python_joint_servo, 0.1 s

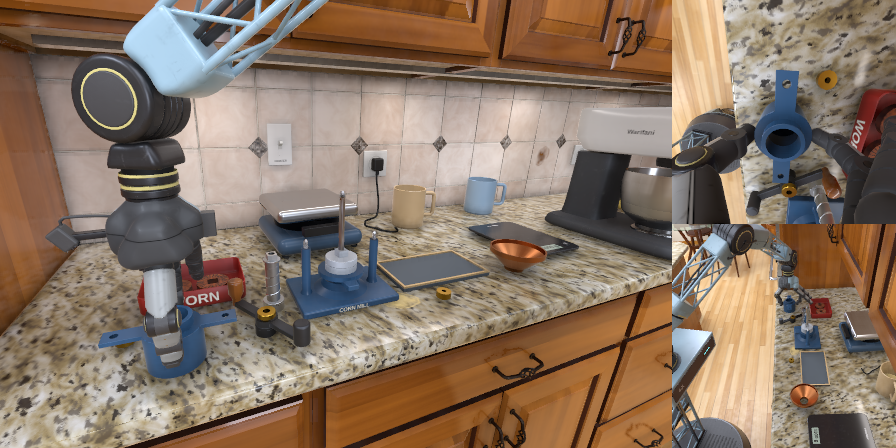R joints -49 49 23 80 -21 54 64, 423 701 967, 0 0 -100, 97 22 0, 71, tips 0 -49 174, 30 125 157, 0 45 175, -30 124 157. Torso joints 544. Camera 24 553 1234, 94 -15 -31, -16 -99 2
arm.servo_j([-0.851, 0.863, 0.398, 1.399, -0.373, 0.951, 1.116])
arm.gripper.move(0.071)
arm.move_thumb(0.000, -0.049, 0.174)
arm.move_index(0.030, 0.125, 0.157)
arm.move_middle(0.000, 0.045, 0.175)
arm.move_ring(-0.030, 0.124, 0.157)
torso.move(0.544)

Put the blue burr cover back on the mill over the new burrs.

arm.gripper.move(0.053)
arm.move_thumb(0.000, -0.024, 0.171)
arm.move_index(0.030, 0.118, 0.163)
arm.move_middle(0.000, 0.008, 0.168)
arm.move_ring(-0.030, 0.117, 0.163)
